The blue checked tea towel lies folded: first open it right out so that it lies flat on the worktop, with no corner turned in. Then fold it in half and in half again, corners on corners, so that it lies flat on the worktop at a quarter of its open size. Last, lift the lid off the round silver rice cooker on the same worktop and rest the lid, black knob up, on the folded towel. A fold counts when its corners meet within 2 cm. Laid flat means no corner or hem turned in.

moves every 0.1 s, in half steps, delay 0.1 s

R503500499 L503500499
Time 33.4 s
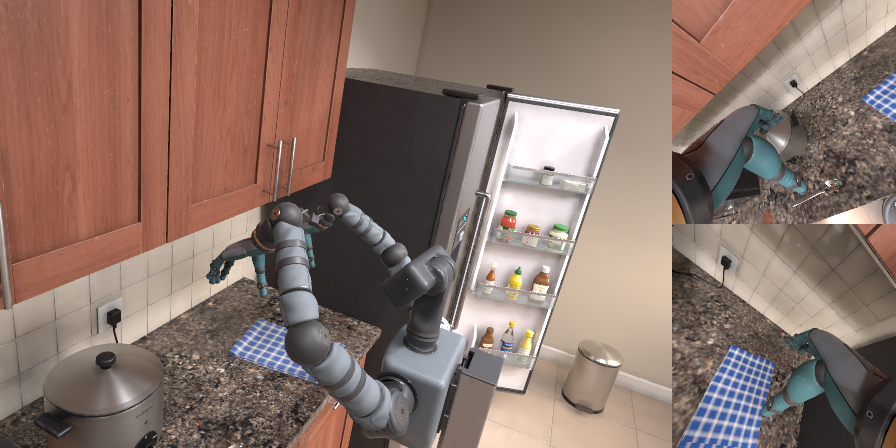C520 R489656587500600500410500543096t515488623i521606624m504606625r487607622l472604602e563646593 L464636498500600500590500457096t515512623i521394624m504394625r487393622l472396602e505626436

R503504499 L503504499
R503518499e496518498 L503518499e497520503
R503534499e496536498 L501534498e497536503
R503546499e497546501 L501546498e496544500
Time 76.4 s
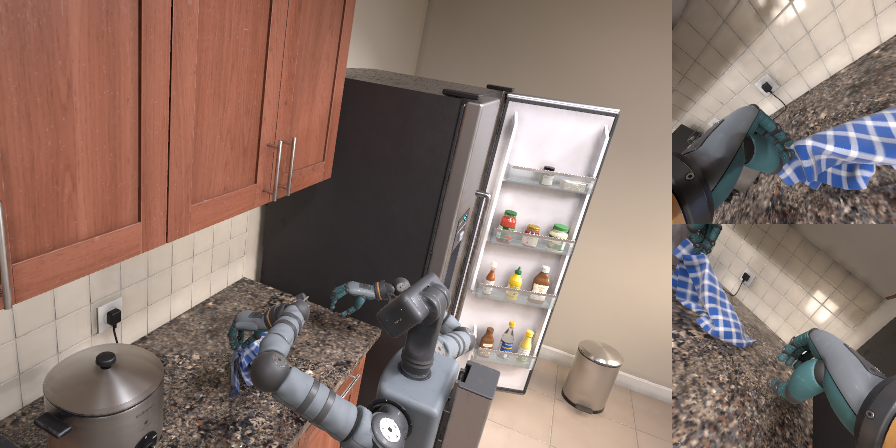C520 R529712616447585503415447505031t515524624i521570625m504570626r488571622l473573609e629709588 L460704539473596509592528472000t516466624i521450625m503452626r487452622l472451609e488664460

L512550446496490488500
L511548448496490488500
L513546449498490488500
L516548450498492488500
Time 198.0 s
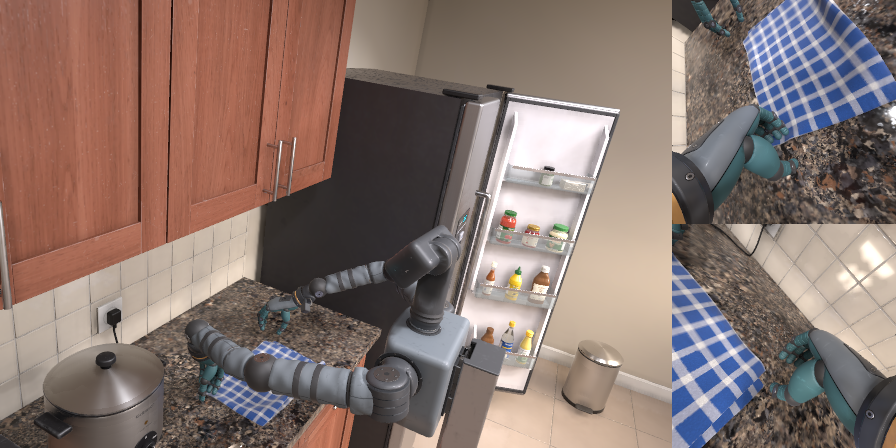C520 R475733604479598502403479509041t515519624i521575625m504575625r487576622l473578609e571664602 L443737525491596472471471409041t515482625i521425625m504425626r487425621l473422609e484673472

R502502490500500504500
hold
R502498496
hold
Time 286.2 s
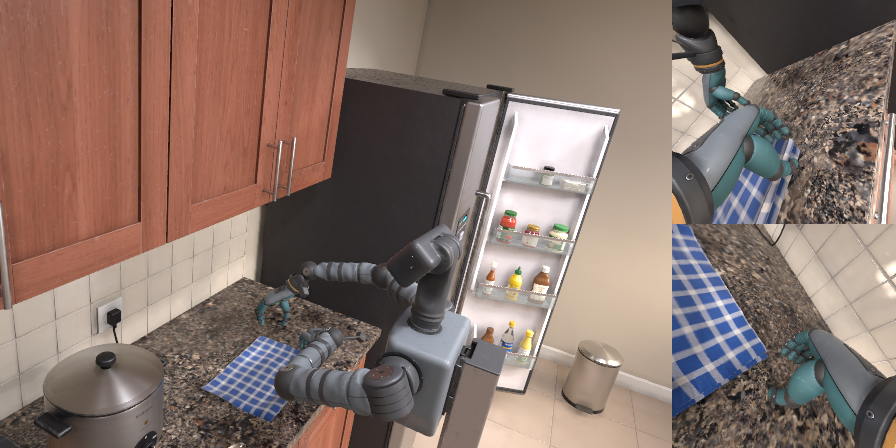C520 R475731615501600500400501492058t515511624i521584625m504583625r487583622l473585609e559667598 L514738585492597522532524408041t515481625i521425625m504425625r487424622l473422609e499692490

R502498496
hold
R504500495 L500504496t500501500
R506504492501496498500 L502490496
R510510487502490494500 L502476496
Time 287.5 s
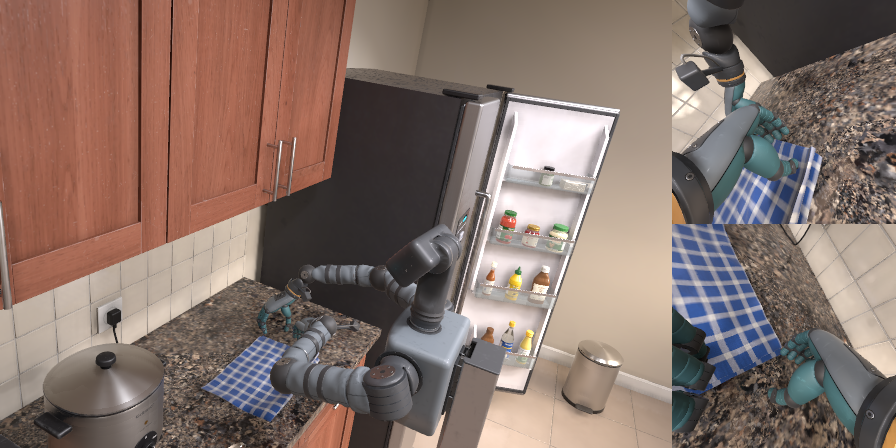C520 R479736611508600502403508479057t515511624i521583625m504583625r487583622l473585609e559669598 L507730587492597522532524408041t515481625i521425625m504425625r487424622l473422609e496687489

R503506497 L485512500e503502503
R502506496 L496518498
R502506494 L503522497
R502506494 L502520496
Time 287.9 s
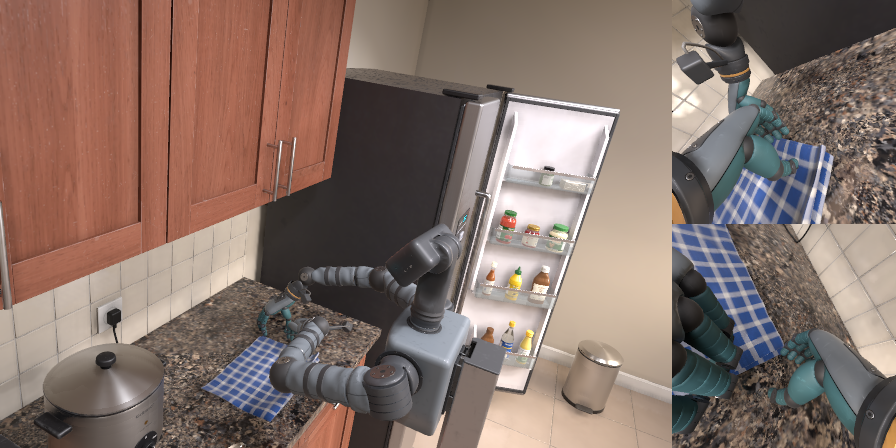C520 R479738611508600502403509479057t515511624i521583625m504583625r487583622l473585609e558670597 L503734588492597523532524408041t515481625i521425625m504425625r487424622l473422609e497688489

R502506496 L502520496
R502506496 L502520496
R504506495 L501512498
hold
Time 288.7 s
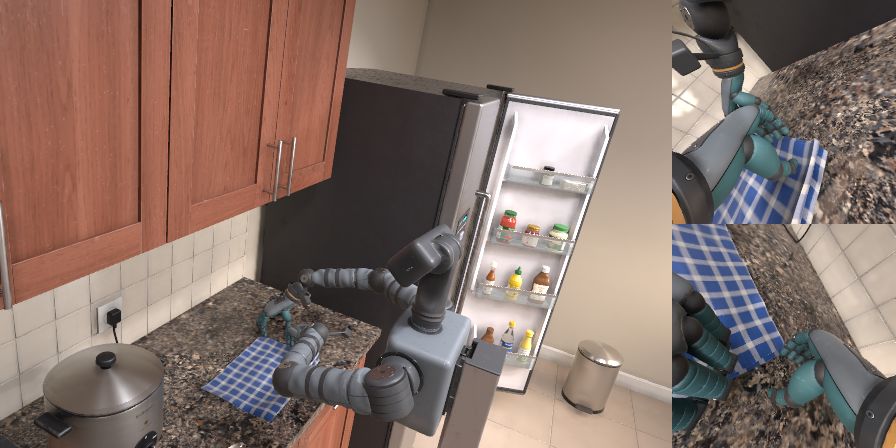C520 R478739611507600502403508479057t515511624i521582625m504583625r487583622l473585609e558671597 L503737588492597523532524408041t515481624i521425625m504425625r487424622l473422609e498689489

L507504494
Ri500503501 L509504493
L509504493
hold
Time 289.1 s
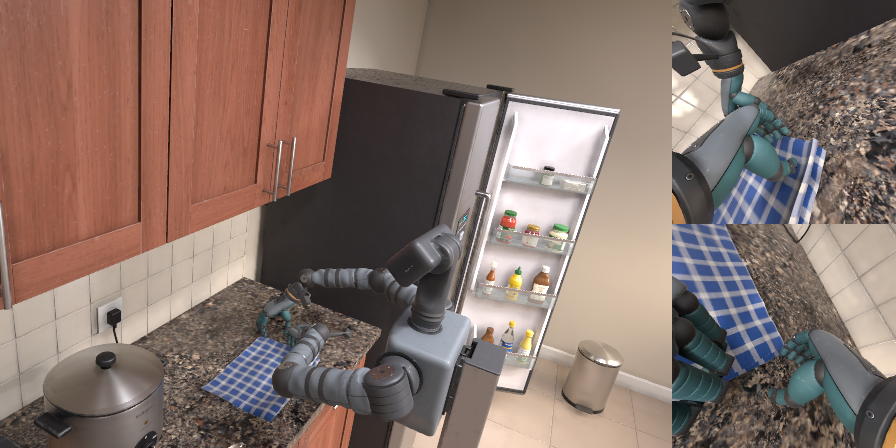C520 R478739611507600502403507479057t515511624i521581625m504583625r487583622l473585609e558671597 L504738588492597523532524408040t514480624i521425625m504425625r487424622l473422609e498690489

Ri500504500 L504502495t502504500
L504502495t503504500
hold
Ri500504500 Lt503504501
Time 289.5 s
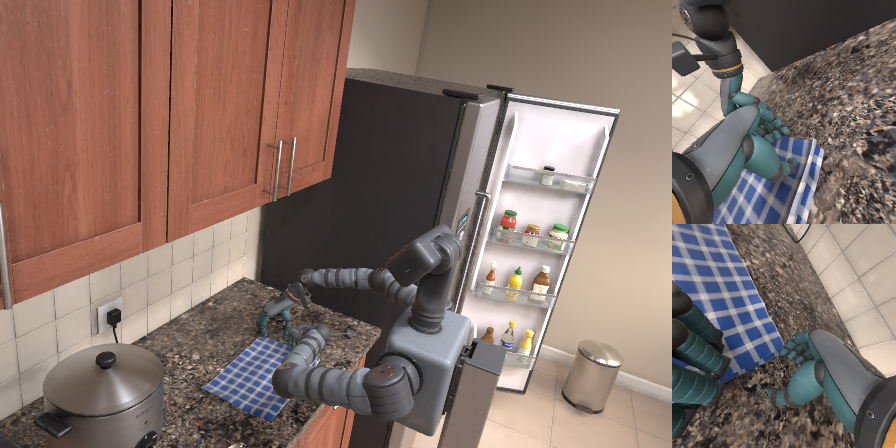C520 R478739611507600502403507479057t515511624i521582625m504583625r487583622l473585609e558671597 L505738587492597523532524408040t515480624i521425625m504425625r487424622l473422609e498690489

Ri500505500 Lt502504501
L504502495t502505501
L507504494
L508504492
L508504492
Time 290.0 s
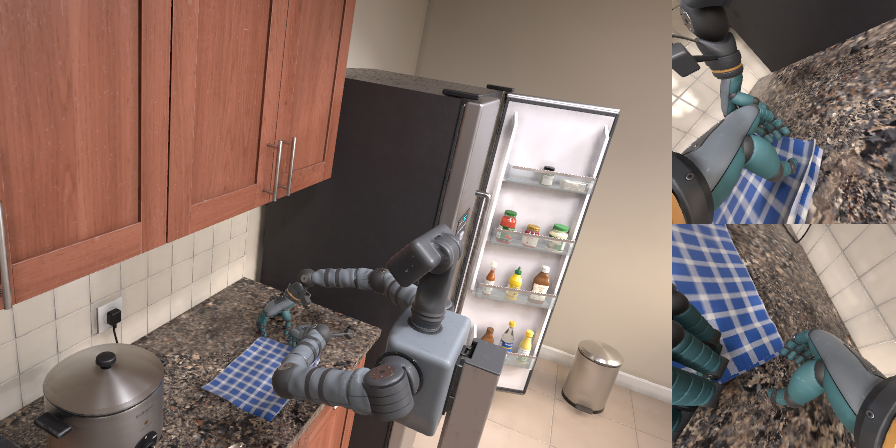C520 R478739611507600502403507479057t515511624i521583625m504583625r487583622l473585609e558671597 L505738587492597523532524408040t515480624i521425625m504425625r487424622l473422609e498690489

L509504493t502505501
L509504493
Lt503506501
hold
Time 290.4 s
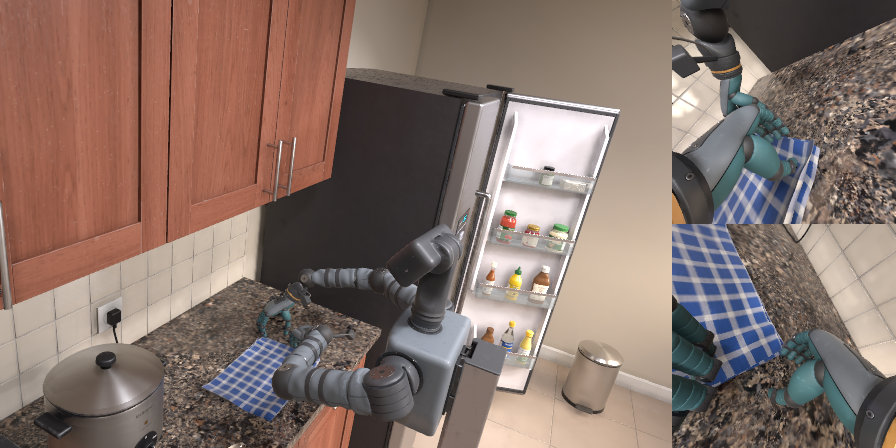C520 R478739611507600502403507479057t515511624i521583625m504583625r487583622l473585609e558671597 L506738587491597523532524408040t515480624i521425625m504425625r487424622l473422609e498691489

Lt503507501
hold
Ri499505500 Lt503508501
L503498497
L502490496
L499486493
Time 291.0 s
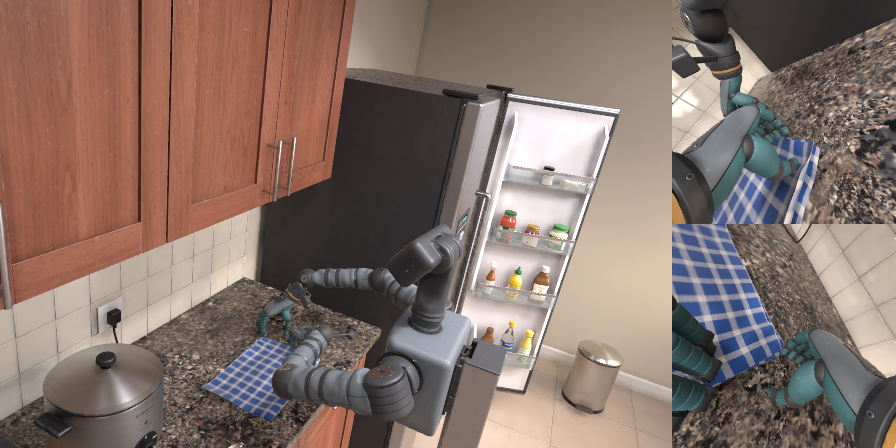C520 R478739611507600502403507479057t515511624i520583625m504583625r487583622l473585609e558671597 L506737587492597522532524408044t516484625i521425625m504425625r487424622l473422609e498690489

Ri500504501 L495486485t500501500
L500490480t498496499
L504494480t498495499
Ri501503500 L507498483
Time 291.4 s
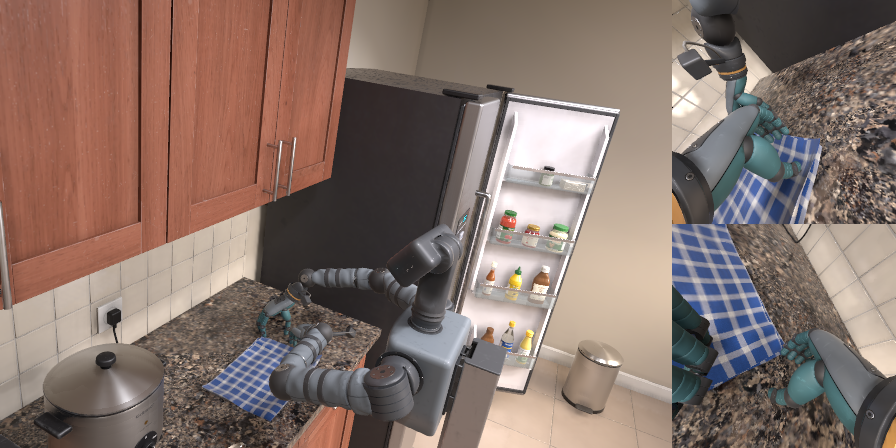C520 R478739611507600502403507479058t515511624i520584626m504583625r487583622l473585609e558671597 L506735584492597523532524409046t517486625i521425625m504425625r487424622l473422609e496690487

L512502488t499498500
L515504489
L515504489e499500497
L511506489
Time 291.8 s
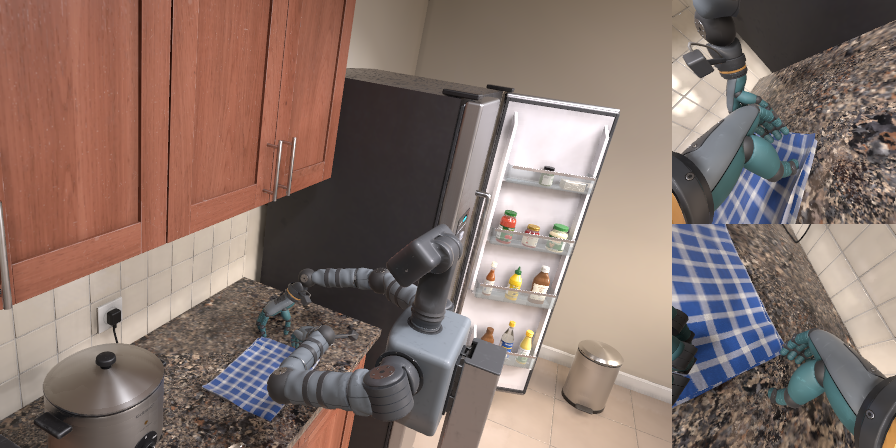C520 R478739611507600502403507479057t515511624i521583626m504583625r487583622l473585609e558671597 L508735582492597523532524409042t515482624i521425625m504425625r487424622l473422609e496691485

L509508493
L509510493
L509510495
Ri501503499
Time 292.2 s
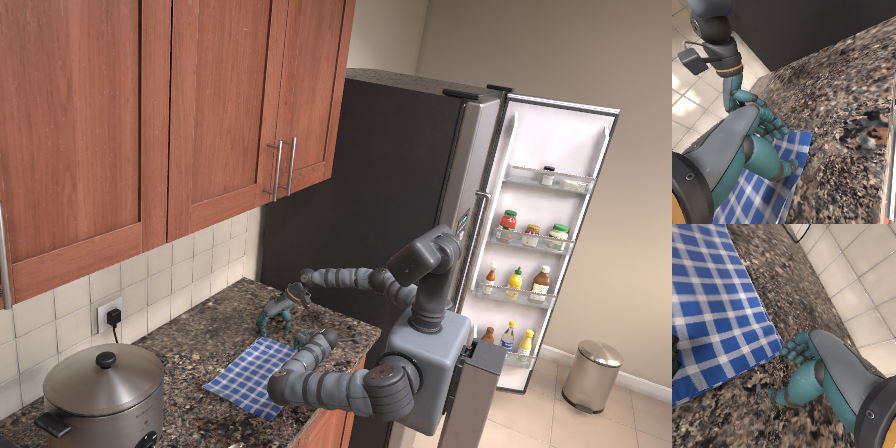C520 R478739611507600502403507479057t515511624i521583626m504583625r487583622l473585609e558671597 L510737580492597523532524409042t515482624i521425625m504425625r487424622l473422609e496692484

hold
L502502496
Ri500502500
hold
L502496496t501501500
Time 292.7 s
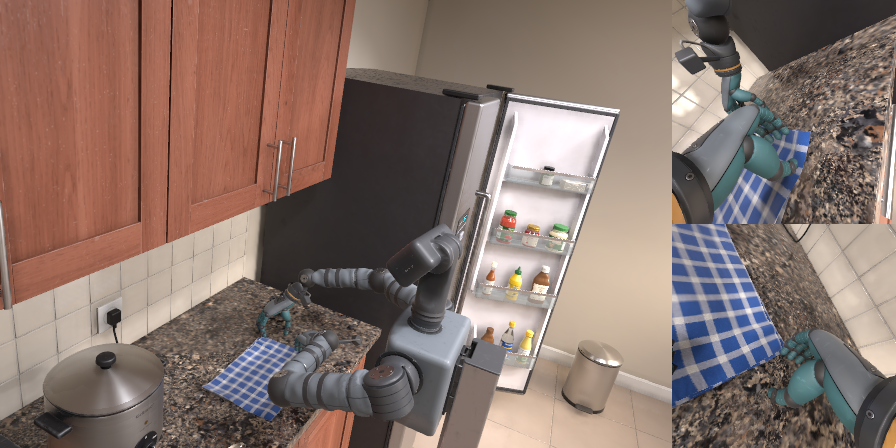C520 R478739611507600502403507479058t515511624i521584625m504583625r487583622l473585609e558671597 L511738580492597523532524408041t514481624i521425625m504425625r487424622l473422609e496692484

Ri500501501 L501490498
L499484497
L498482495
L488482488
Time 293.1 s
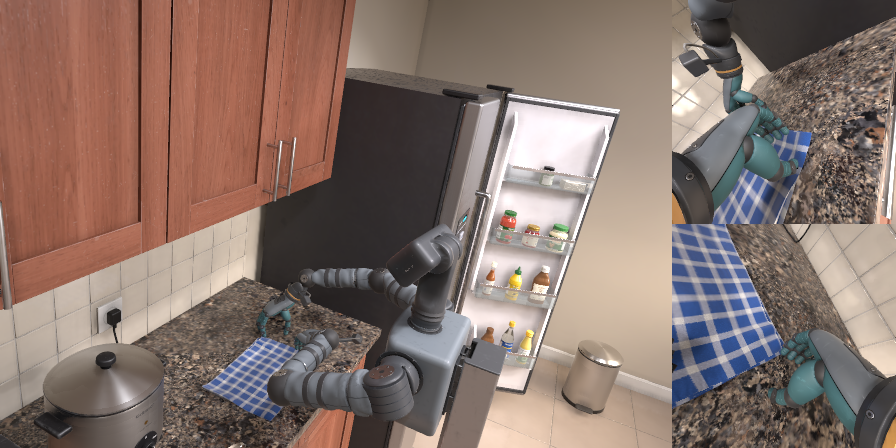C520 R478739611507600502403507479057t515511624i521583625m504583625r487583622l473585609e558671597 L511736580492597523532524408042t515482624i521425625m504425625r487424622l473422609e495691484

L475480483
L467484475
L465488470
L467492465e480488466
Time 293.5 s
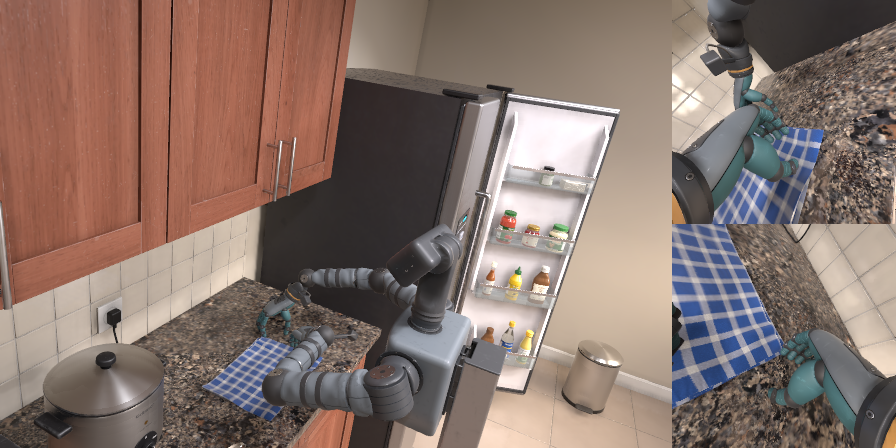C520 R478739611507600502403507479057t515511624i521583625m504583625r487583622l473585609e558671597 L505732576492597523532524408042t515482624i521425625m504425625r487424622l473422609e491689478

L474498459e481490462
L477504456e484496456
L477504456e487498458
L485502468e491498470
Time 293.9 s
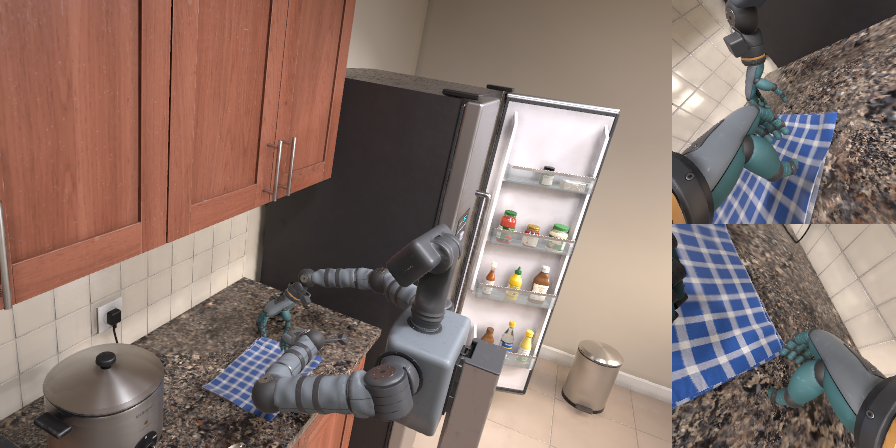C520 R478739611507600502403507479057t515511624i521583625m504583625r487583622l473585609e558671597 L498732568492597523532524409042t515482624i521425625m504425625r487424622l473422609e488688469

Ri501501501 L495500487e496498490
hold
L501500498
hold
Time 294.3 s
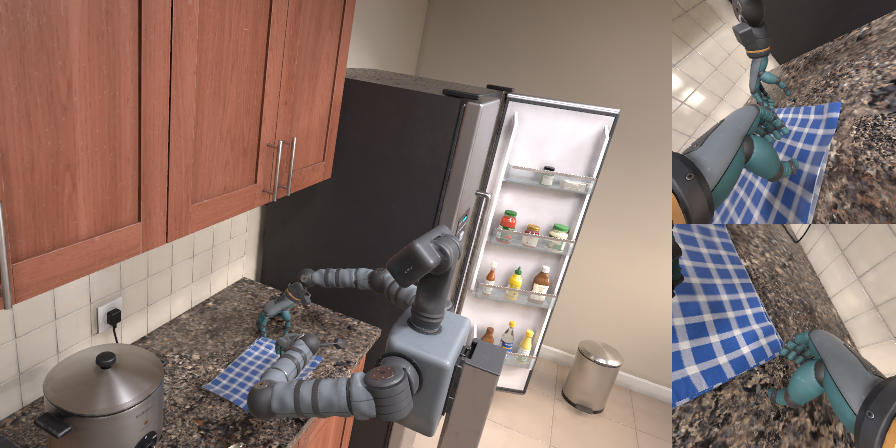C520 R478739611507600502403507479057t515511624i521583626m504583625r487583622l473585609e558671597 L497732565492597523532524409042t515482624i521425625m504425625r487424622l473422609e487687468

Ri500501500 L509506495
L521514491
Ri500502499 L524518490
L516516492
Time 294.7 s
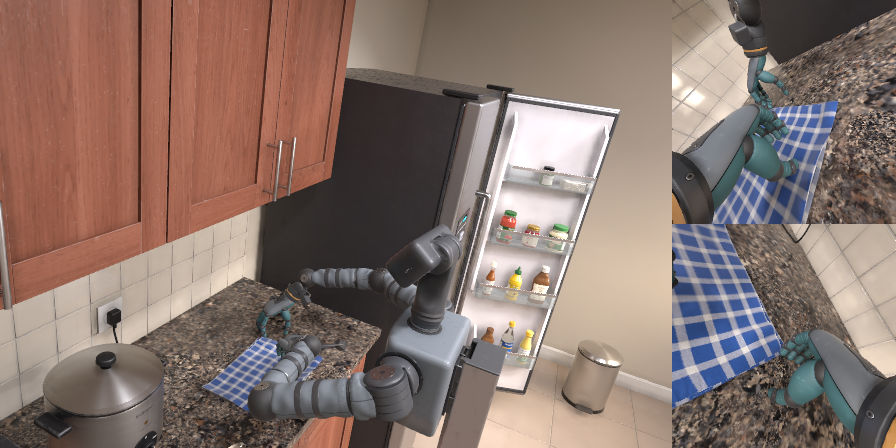C520 R478739611507600502403507479057t515511624i521583626m504583625r487583622l473585609e558671597 L499734564492597523532524409042t515482624i521425625m504425625r487424622l473422609e488689467

L509516493
L509516495
L509510495
L509506493
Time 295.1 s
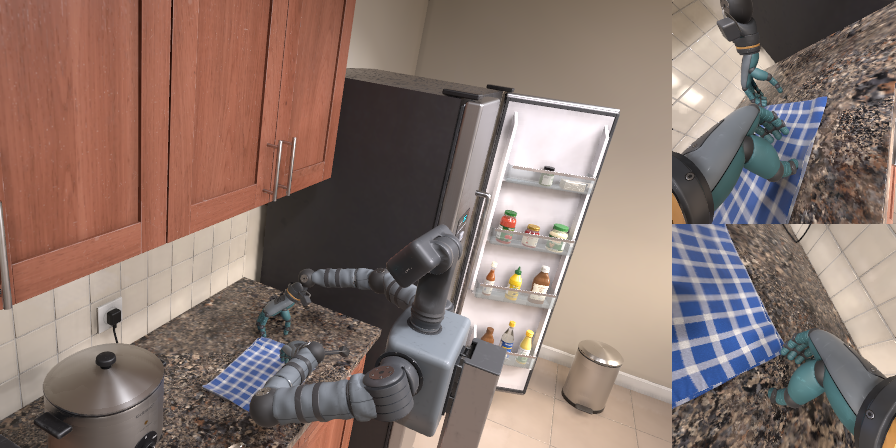C520 R478739611507600502403507479057t515511624i521583625m504583625r487583622l473585609e558671597 L502738563492597523532524409041t515481624i521425625m504425625r487424622l473422609e489692467

L509504493
Ri501501501 L509500493
L509494493
L506484496t501503501
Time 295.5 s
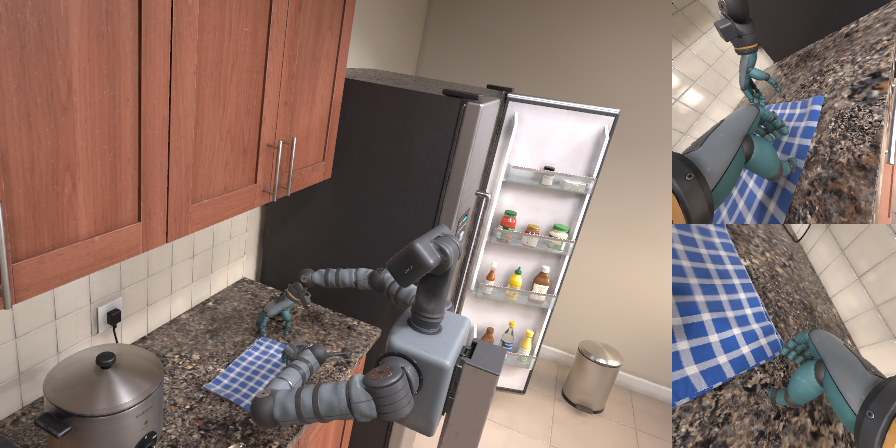C520 R478739611507600502403507479057t515511624i521583625m504583625r487583622l473585609e558671597 L503738563492597522532524408040t515480624i521425625m504425625r487424622l473422609e489693466

Ri500501500 L496472494
L489464489t500501500
L484458482t500499500e483466484
L480450476
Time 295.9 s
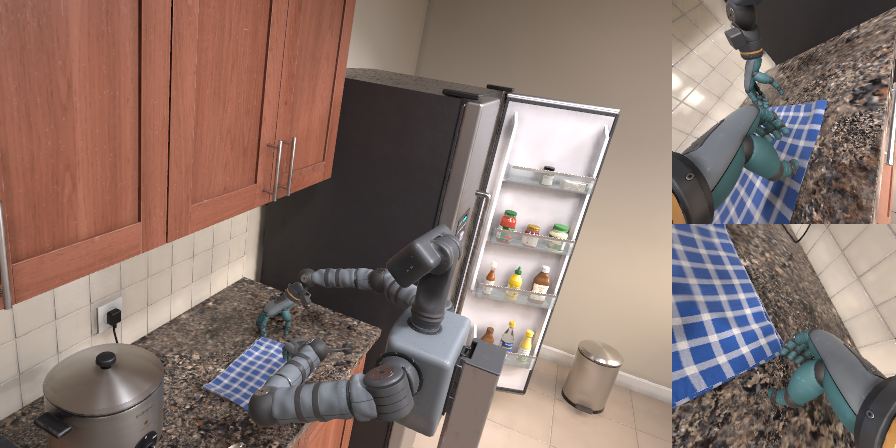C520 R478739611507600502403507479057t515511624i521583625m504583625r487583622l473585609e558671597 L503733562492597523532524409043t515483625i521425625m504425625r487424622l473422609e488690466

L484462480
L493484491
Ri501500500
hold
